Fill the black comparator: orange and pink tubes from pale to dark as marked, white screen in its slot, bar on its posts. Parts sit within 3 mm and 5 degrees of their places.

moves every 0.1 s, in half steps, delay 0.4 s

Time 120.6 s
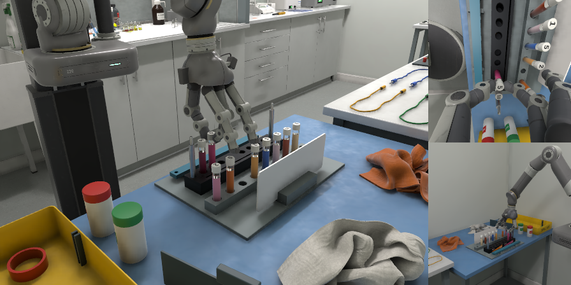C525 R496583426508599492570489430013t500481676i530595676m500517677r470595676e441443479

R503464495500500498500t500496500i500502499m500503500r500502499
R521462471i500514492m500502500r500514492
R537470442t500498500i500520489m500502500r500520489
R531486418500500500500i500518490r500518490
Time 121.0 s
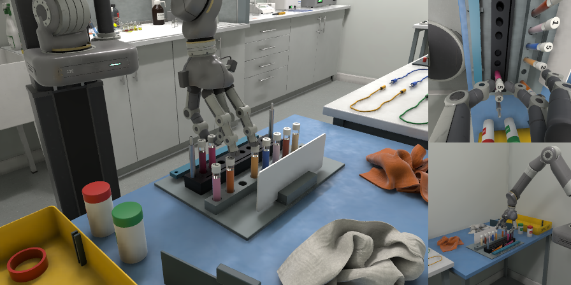C525 R496583426508599492570489430018t500479676i530595676m500520678r470595676e441443479

R512498406498500498500t500499500i500513491r500513491
R490504406i500510492r500510492
R477508417i500508493r500508493
R481512445
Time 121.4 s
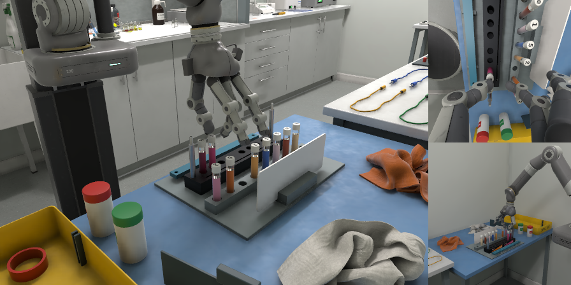C525 R500576420509599492570488430025t500475676i530607670m500523678r470607670e440443478

R490514471497500496500
R496512491
R498508498
R500504500
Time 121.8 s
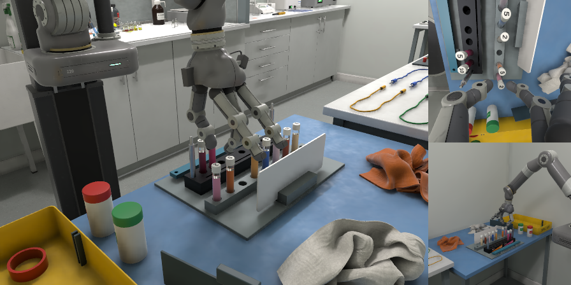C525 R500577400509599491570488430027t500474676i530622659m500524678r470622659e442449467

hold
hold
hold
R500516500
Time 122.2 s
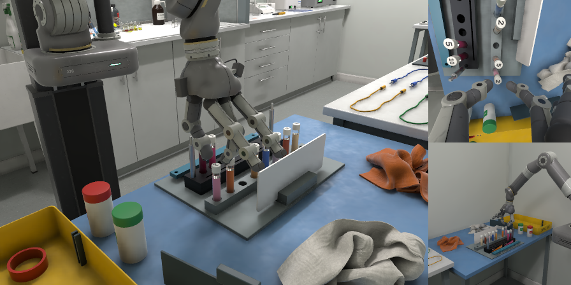C525 R498579397510599490570486430027t500474676i530624657m500524678r470624657e442451465

R500532500t500504500m500496500
R500532500t500505500
R500520500t500505500m500496500
R498510500t500505500m500496500
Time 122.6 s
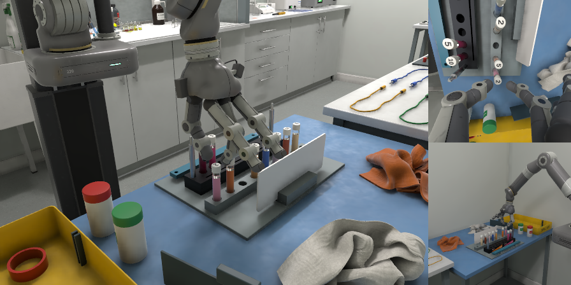C525 R499579397510599490570485430027t500474676i530624657m500524678r470624657e442451465

R498502500t500505500m500496500
R500492500t500502500m500496500
R500484500t500502499i500499501m500495498r500499501
R500468500t500506497i500495504m500490496r500495504
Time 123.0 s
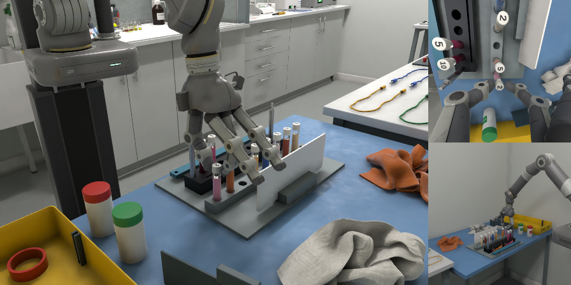C525 R499585397510599490570486430018t500479676i530624657m500520678r470624657e444453463

R496456503t500509496i500493506m500486494r500493506
R485452519i500492506r500492506
R478460541t500509497i500492506r500492506
R493476569i500492506m500487495r500492506
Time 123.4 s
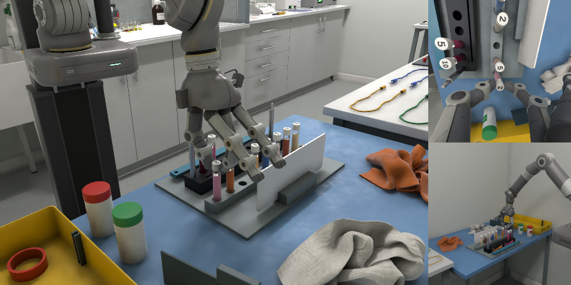C525 R498583397510599490570486430015t500480676i530624658m500518678r470624658e443453463

R517494586500500502500i500492505r500492505
R538502590i500492505r500492505
R546502587i500492505r500492505
R527502582i500492505r500492505
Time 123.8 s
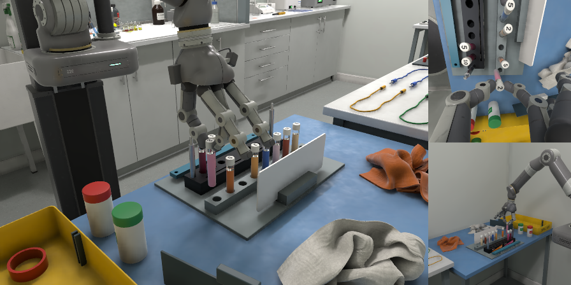C525 R495574403511599490570485430013t500481675i530614665m500517677r470614665e438446469

R503504575i500492504r500492504
R488506551i500492504r500492504
R487508527
R492510510
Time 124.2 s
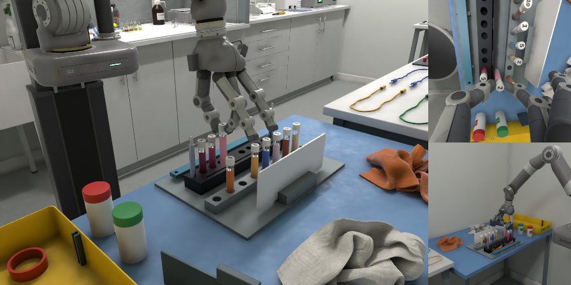C525 R503574422510599490570486430013t500481676i530604671m500517677r470604671e439442479

R498508502
hold
hold
hold
